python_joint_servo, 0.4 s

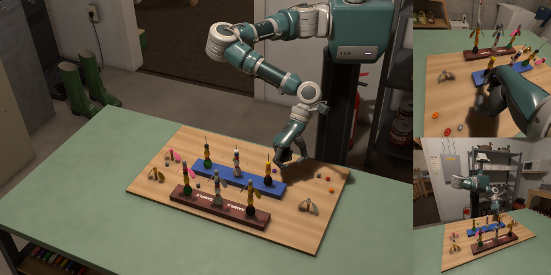R joints 101 52 -114 119 -134 82 -36, 562 -197 71, 35 22 -91, 50 -87 -2, 16, tips 17 25 106, 17 69 108, 6 43 74, -10 40 66, -21 39 59. Torso joints 622. Base. Camera 1659 -247 1054, -77 -14 -62, -13 99 -6
arm.servo_j([1.770, 0.912, -1.997, 2.071, -2.341, 1.425, -0.633])
arm.gripper.move(0.016)
arm.move_thumb(0.017, 0.025, 0.106)
arm.move_index(0.017, 0.069, 0.108)
arm.move_middle(0.006, 0.043, 0.074)
arm.move_ring(-0.010, 0.040, 0.066)
arm.move_little(-0.021, 0.039, 0.059)
torso.move(0.622)
base.move(0.000, 0.000, 0.000)

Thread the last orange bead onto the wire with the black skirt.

arm.servo_j([1.685, 0.721, -2.008, 1.971, -2.447, 1.312, -0.613])
arm.move_index(0.016, 0.069, 0.107)
